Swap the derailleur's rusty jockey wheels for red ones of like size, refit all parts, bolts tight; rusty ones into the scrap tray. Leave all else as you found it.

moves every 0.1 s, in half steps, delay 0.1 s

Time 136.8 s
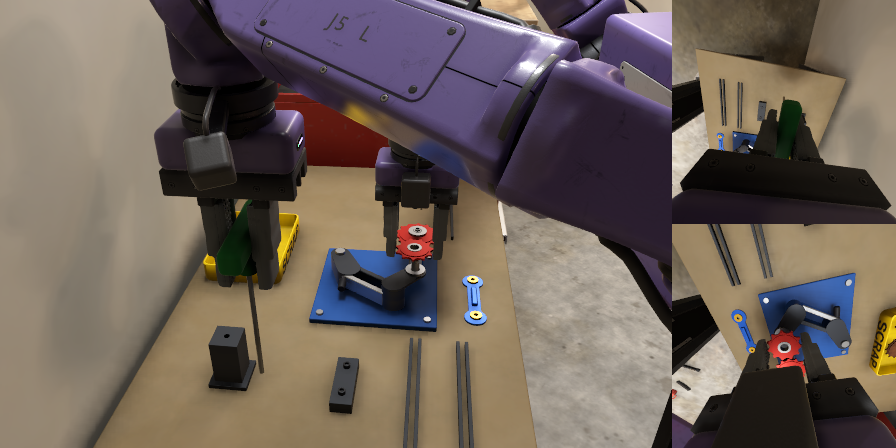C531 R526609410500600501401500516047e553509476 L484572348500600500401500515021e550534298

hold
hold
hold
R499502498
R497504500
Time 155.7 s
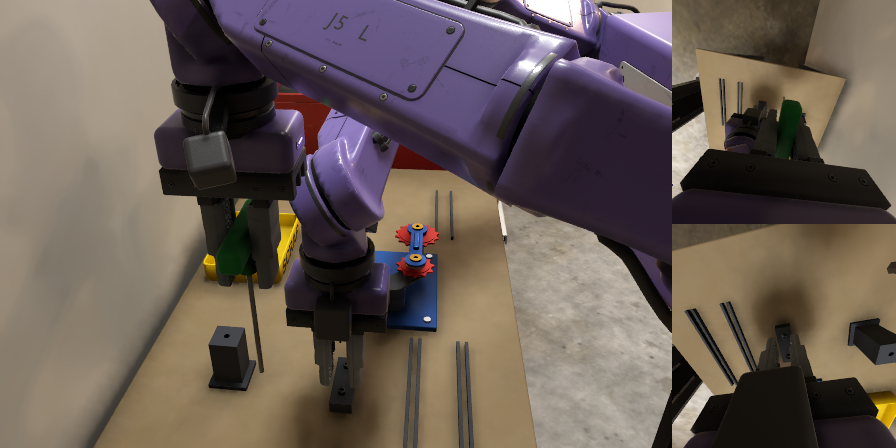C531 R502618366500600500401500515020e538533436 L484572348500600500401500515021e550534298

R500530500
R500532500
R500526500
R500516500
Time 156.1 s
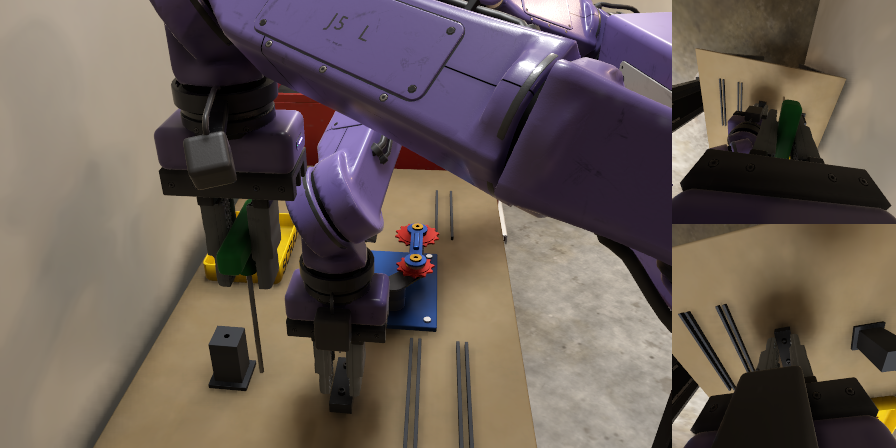C531 R502621366500600500401500515020e538535435 L484572348500600500401500515021e550534298

hold
hold
hold
R500500500500500500480
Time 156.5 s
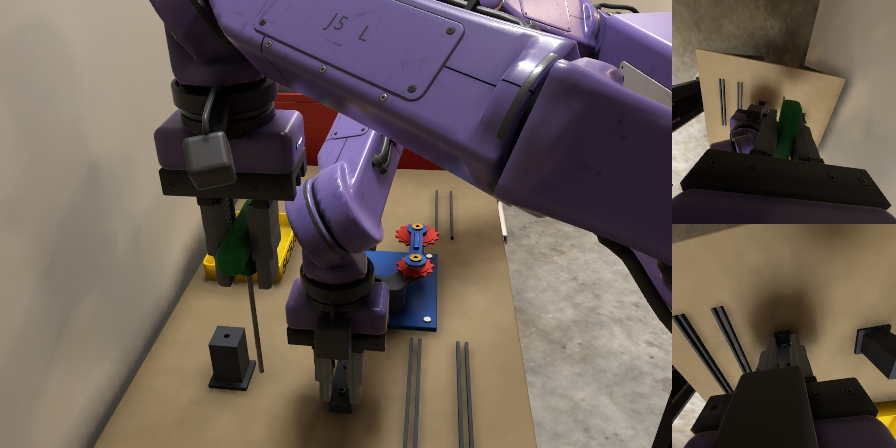C531 R502623366500600500401500515020e537535434 L484572348500600500401500515021e550534298

hold
R500500500
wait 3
R500496500
R500492500
R500484500
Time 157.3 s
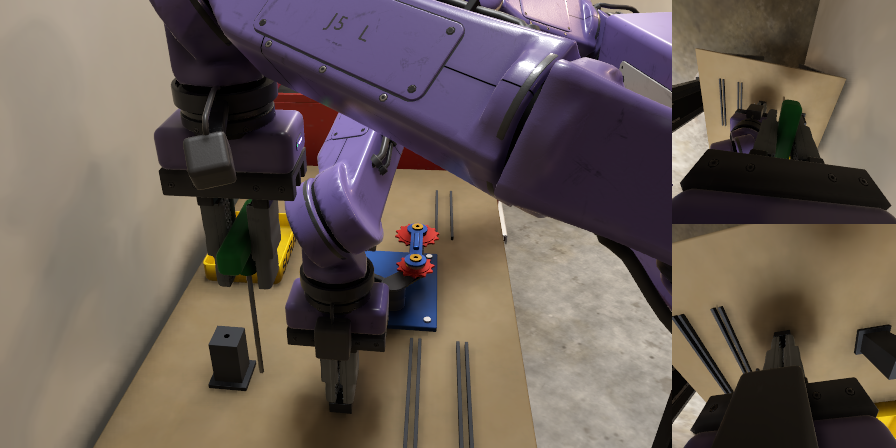C531 R502624366500600500401500515007e537536434 L484572348500600500401500515021e550534298

R501476502500496500500
R506464508500478500500
R509452516500454500500
R519452533500418500500
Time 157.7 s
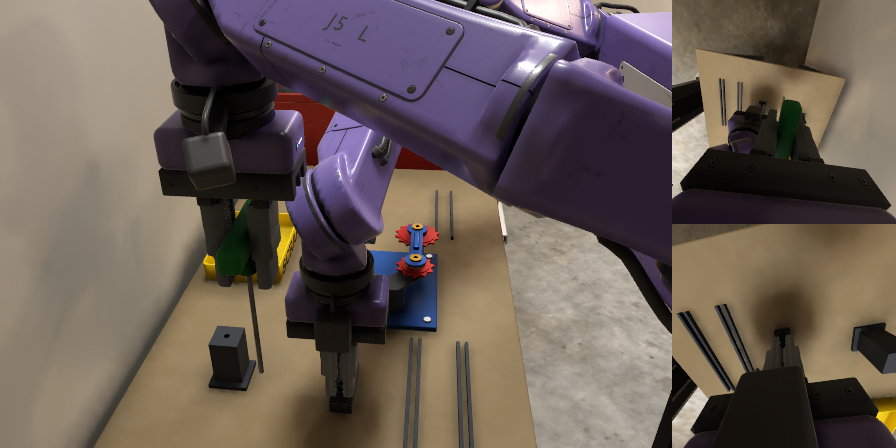C531 R502621366500600500401500513007e538534435 L484572348500600500401500515021e550534298

R526458548500388500500e483486578
R534466562500368500500e477494594
R537470567500358500500e475504601
R540474570500354500500e479510600
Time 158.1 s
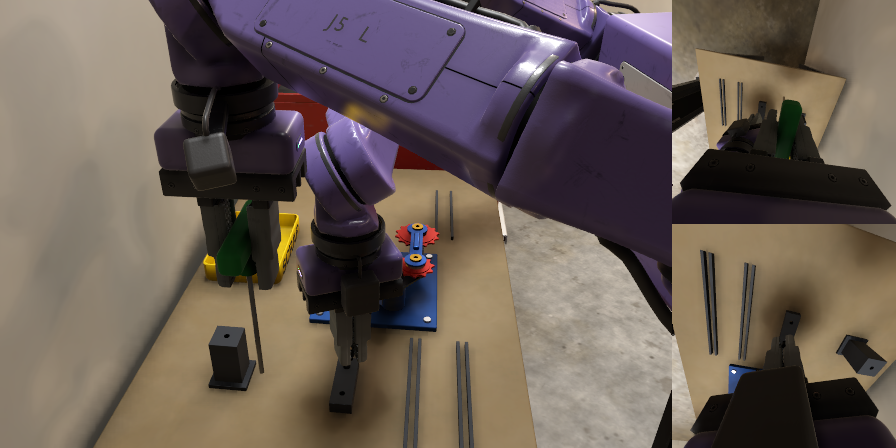C531 R505614372500600500407500464007e536531445 L484572348500600500401500515021e550534298

R540474570502352499500e484516599
R540476570502352499500e487522597
R540474570500352500500e490526594
R540476570500352500500e493532595
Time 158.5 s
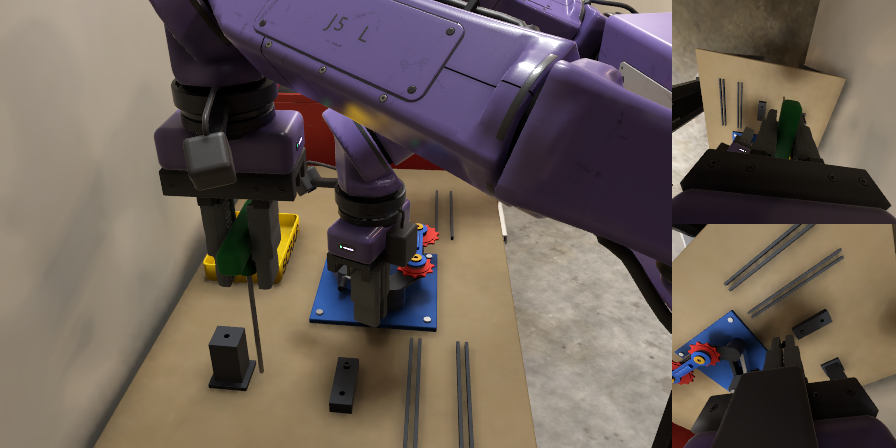C531 R511610382500600500458500409007e533533461 L484572348500600500401500515021e550534298

R540476570500352500500e496538588
R540478570500352500500e500542587
R540478570502352499500e504542582
R538476571500352500500e508544581
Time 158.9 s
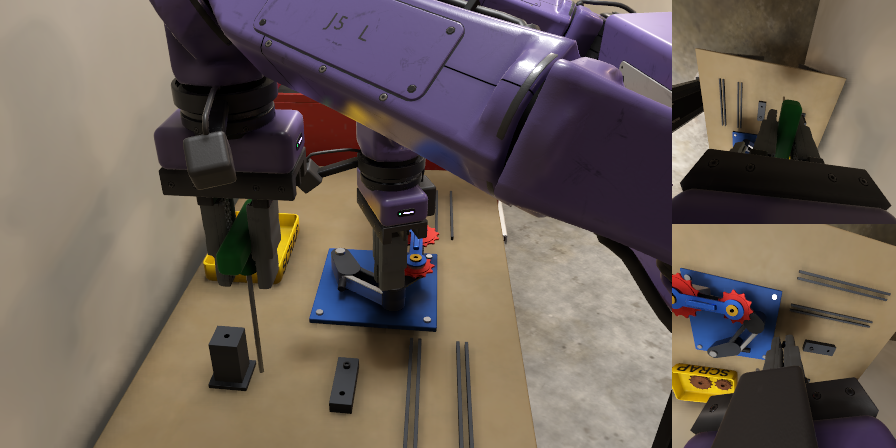C531 R517606393500600500534500406007e532538475 L484572348500600500401500515021e550534298

R540476570502356499500e511544579
R538478569500370500500e516540575
R536480563502392499500e518532564
R525486547502426499500
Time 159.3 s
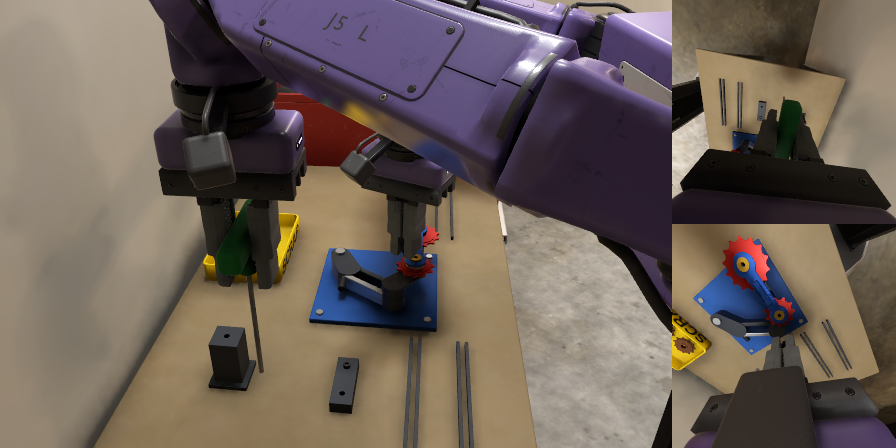C531 R523603403500600499589500455007e534544487 L484572348500600500401500515021e550534298

R516492528
hold
hold
hold
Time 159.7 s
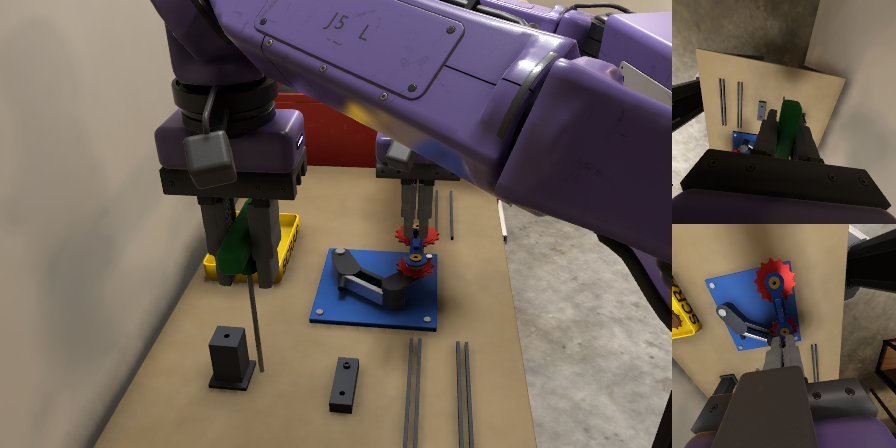C531 R526601409500600500599500485007e535547493 L484572348500600500401500515021e550534298

hold
R500512500
R500526500
R502538499
R502542499498500501500
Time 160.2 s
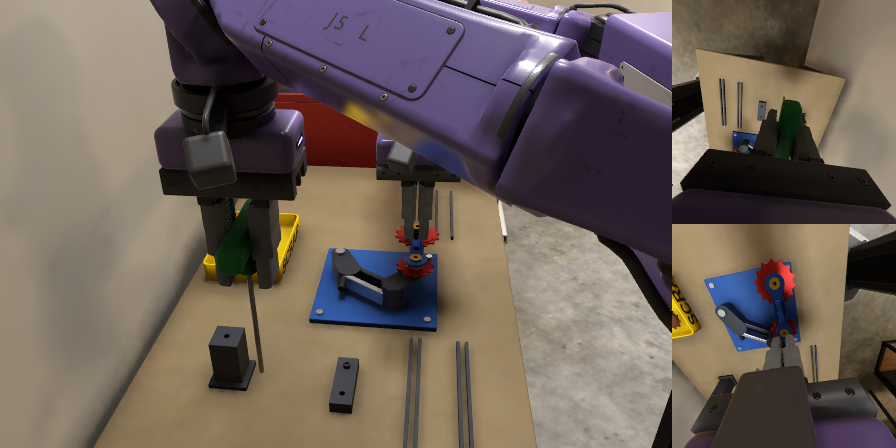C531 R526602409500600500599500486007e535548493 L484572348500600500401500515021e550534298

R500534500
R501524502
R501514502
hold
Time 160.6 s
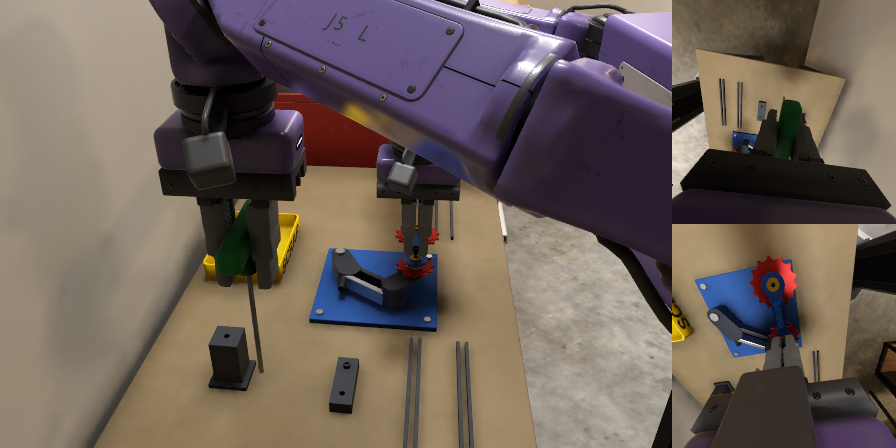C531 R526608409500600500599500486007e535551493 L484572348500600500401500515021e550534298

R500506500
hold
hold
R500500500
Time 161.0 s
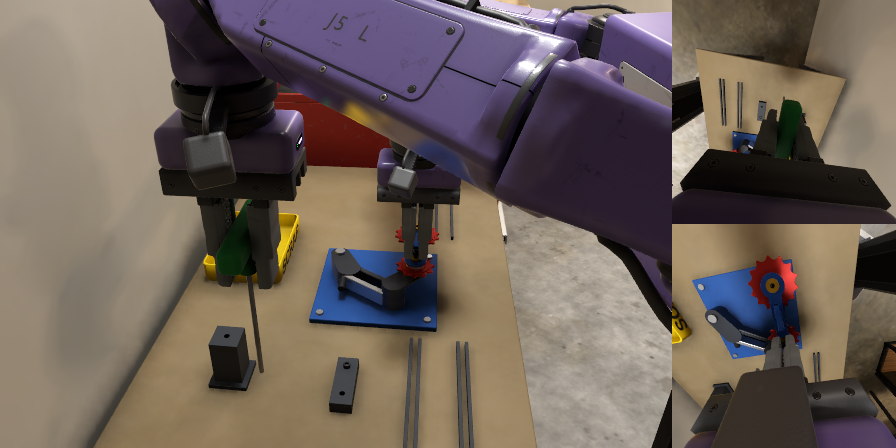C531 R526609409500600500599500486007e535551493 L484572348500600500401500515021e550534298

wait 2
R500500500
R500502500
hold
R500504500500508500500
R500502500500546500500e502488499
R500502500500592500500
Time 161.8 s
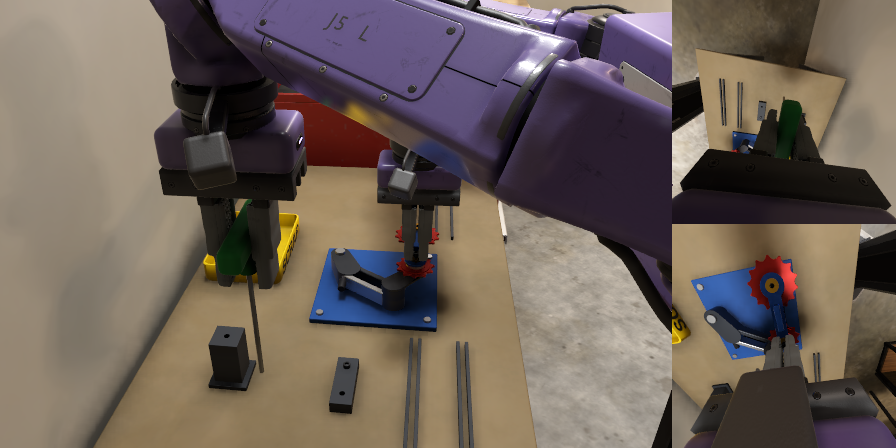C531 R526609409500600500599500485007e535551493 L484572348500600500401500515021e550534298

R500502500500630500500e508456494
R500502500503648500500
R500502500502656499500e512444489
R500502500502658499500
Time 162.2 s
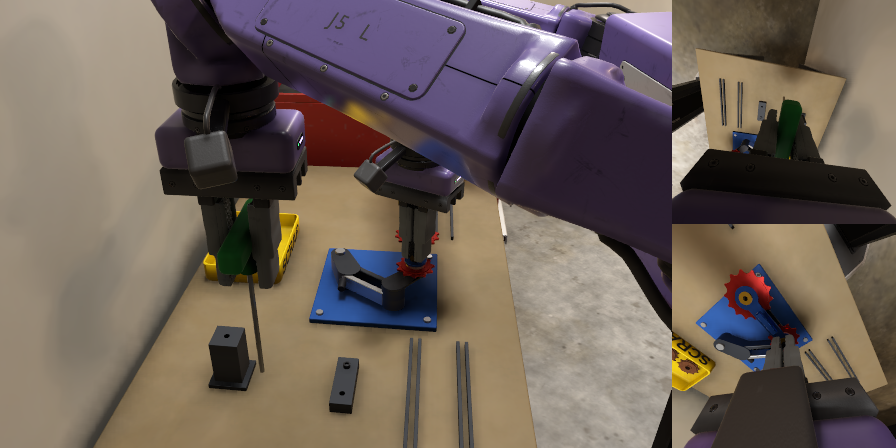C531 R526609409500600499577500436007e536546493 L484572348500600500401500515021e550534298

R500502500500660500500e515442486
R500502500500660500500
R500502500500660500500e519440481
R500502500502660499500
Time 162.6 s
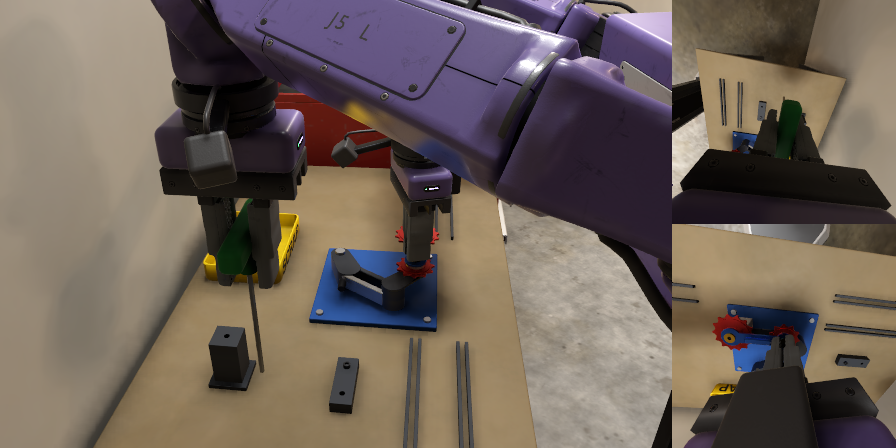C531 R526609409500600500505500400007e538537491 L484572348500600500401500515021e550534298

R500500500502660499500e523438473
R500500500502660499500
R500500500502660499500e527438470
R500500500502660499500
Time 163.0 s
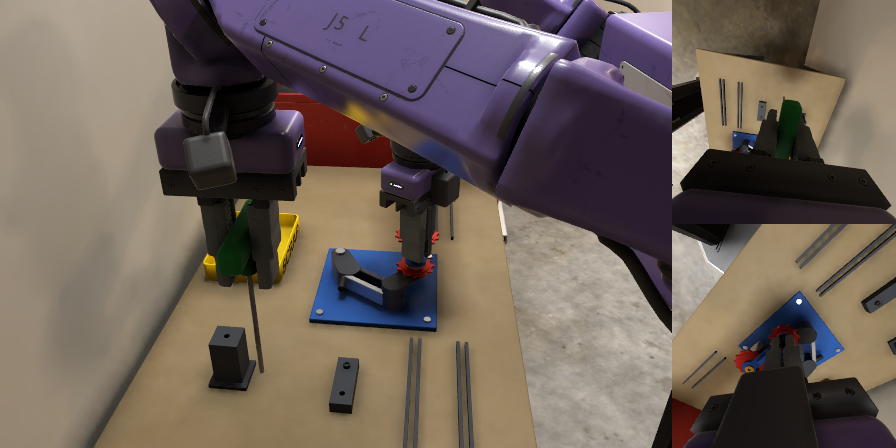C531 R526609409500600500429500430007e541527488 L484572348500600500401500515021e550534298

R500500500502660499500e533438461
R500500500500660500500
R500500500500658500500e540438453
R500500500500658500500
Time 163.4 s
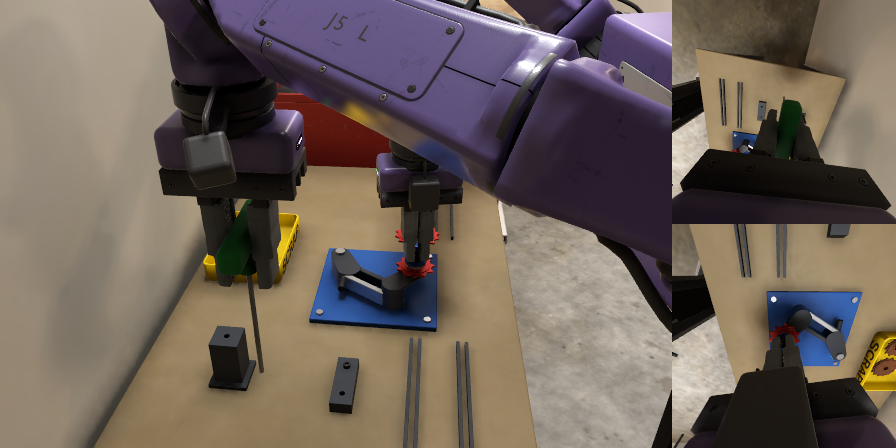C531 R526609409500600500400500506007e546517482 L484572348500600500401500515021e550534298

R500500500502658499500e546440444
R500500500502660499500
R500500500502660499500e551446435
R502500499500660500500
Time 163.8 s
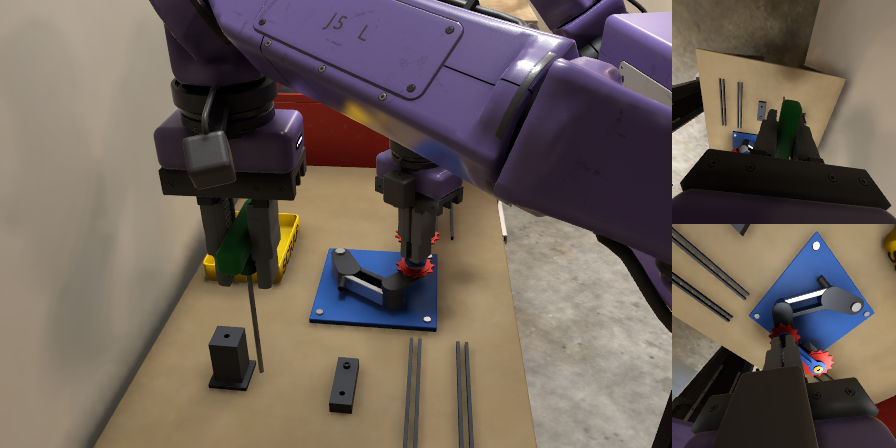C531 R526609409501600500437501578007e553508474 L484572348500600500401500515021e550534298

R502500499501660502500
R502500499501660502500e557462426
R502500499502658499500
R502500499500658500500
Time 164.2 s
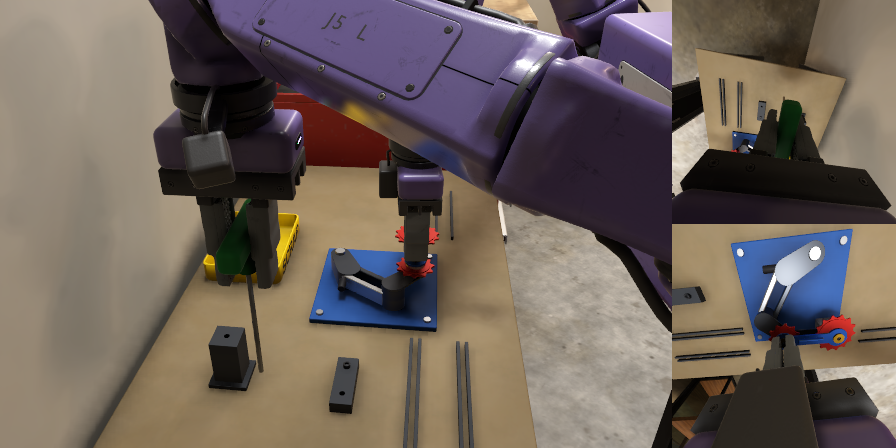C531 R526609410500600500517500599007e562500463 L484572348500600500401500515021e550534298

R502500499500658500500
R502500499500652500500
R502498499500612500500e537492450
R502496499500568500500
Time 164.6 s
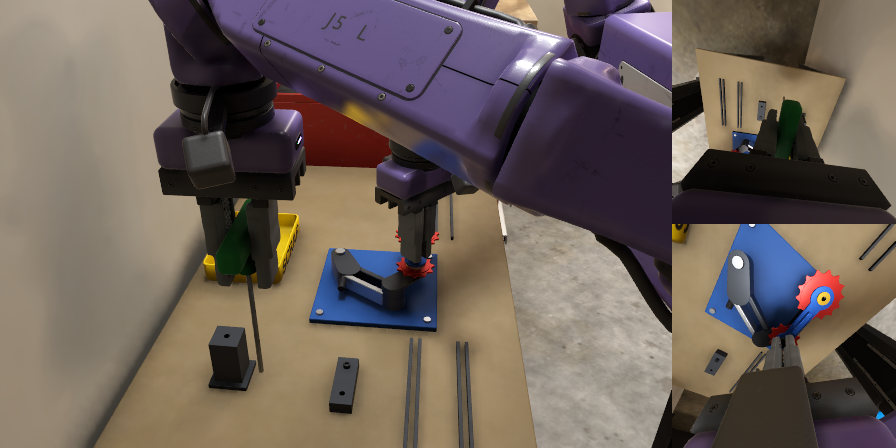C531 R526609410500600500584500554007e571497452 L484572348500600500401500515021e550534298

Re503498498
hold
hold
hold
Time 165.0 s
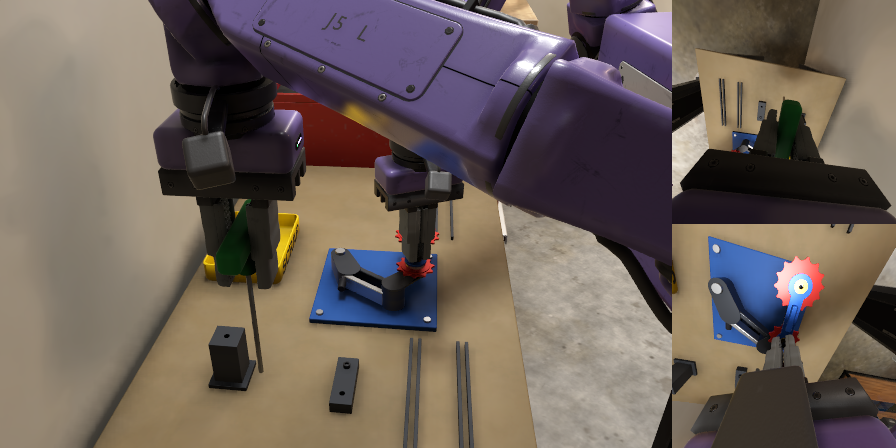C531 R526609410500600500596500527007e573496449 L484572348500600500401500515021e550534298

hold
R500498497500500500510
R500498497500500500509
hold
